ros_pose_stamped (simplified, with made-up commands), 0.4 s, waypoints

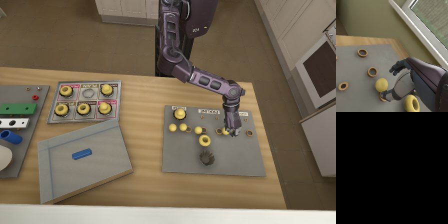R 628 -124 74, 0 0 -100, 100 -8 0, 50, tips 12 8 105, 20 71 105, 5 71 105, -8 34 55, -18 33 50. Base. Camera 754 -566 770, -40 28 -87, 46 89 7
pose: {position: {x: 0.6278, y: -0.1240, z: 0.0737}, orientation: {x: -0.736, y: -0.677, z: 0.000, w: 0.001}}
gripper: {position: 0.0500}
thumb: {thumb_x: 0.0123, thumb_y: 0.0080, thumb_z: 0.1047}
index: {index_x: 0.0198, index_y: 0.0705, index_z: 0.1053}
middle: {middle_x: 0.0053, middle_y: 0.0707, middle_z: 0.1051}
ring: {ring_x: -0.0081, ring_y: 0.0336, ring_z: 0.0554}
little: {little_x: -0.0180, little_y: 0.0326, little_z: 0.0499}
base: {forward: 0.0000, left: 0.0000, turn_left: 0.000}

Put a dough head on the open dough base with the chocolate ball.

pose: {position: {x: 0.6279, y: -0.1237, z: 0.0350}, orientation: {x: -0.736, y: -0.677, z: 0.000, w: 0.001}}
gripper: {position: 0.0509}
thumb: {thumb_x: 0.0124, thumb_y: 0.0081, thumb_z: 0.1047}
index: {index_x: 0.0197, index_y: 0.0705, index_z: 0.1053}
middle: {middle_x: 0.0052, middle_y: 0.0710, middle_z: 0.1054}
little: {little_x: -0.0174, little_y: 0.0323, little_z: 0.0498}
base: {forward: 0.0001, left: 0.0002, turn_left: 0.000}
